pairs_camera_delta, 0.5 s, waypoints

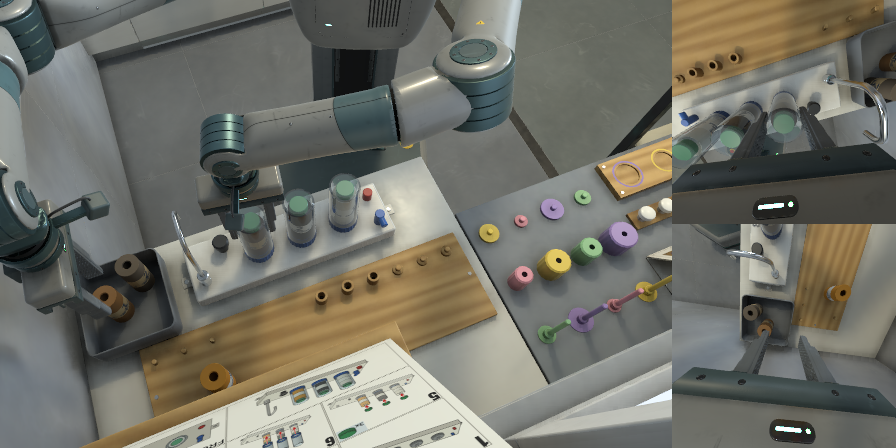R -355 99 746, -1 43 90, 37 84 -40, 55. L -152 6 917, -2 43 90, -97 20 -11, 58. Base. Camera 964, 1 -43 -90

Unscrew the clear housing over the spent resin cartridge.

R: position x=+0 y=+0 z=+0 | L: position x=+0 y=+0 z=+0 rotation rx=+0.9 ry=-28.9 rz=-61.1 grip=-12 | base forward=+0 left=+0 turn_left=+0.0
